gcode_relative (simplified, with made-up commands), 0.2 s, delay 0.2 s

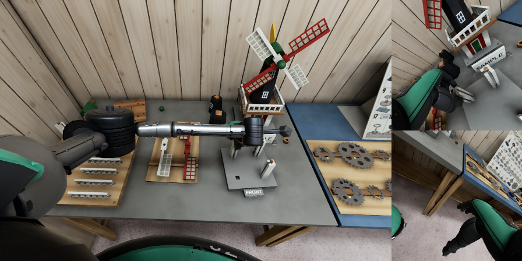R 115 -449 797, 1 1 -100, 100 0 1, 96, tips 15 -12 123, 21 106 124, 4 106 125, -13 107 122, -28 104 102. L 491 -6 931, 0 1 -100, -94 -35 -1, 9, tips 14 -31 124, 15 -64 125, 7 -45 63, -10 -43 56, -22 -42 51. Base. Head 17 49. Camera 79 23 1455, 62 19 -76, 30 -96 0

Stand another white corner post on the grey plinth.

T2 G91 G1 X0.0 Y0.0 Z0.0 A0.0 B0.0 C0.0 S18.4
T2 M100 (thumb) 0.3 5.2 0.0
T2 M100 (index) -0.1 -4.8 -0.1
T2 M100 (middle) 0.0 0.6 4.0
T2 M100 (ring) 0.1 0.8 2.0
T2 M100 (little) 0.1 2.0 2.1
